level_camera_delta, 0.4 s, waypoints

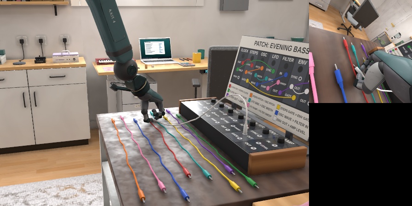R -3 370 1025, 9 99 -8, 70 -1 71, 3, tips 18 34 106, 18 60 106, 6 43 73. Camera 1188, 0 28 96, 100 1 0

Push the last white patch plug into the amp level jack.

R501500499500500500510t500493502i499506502m500501502
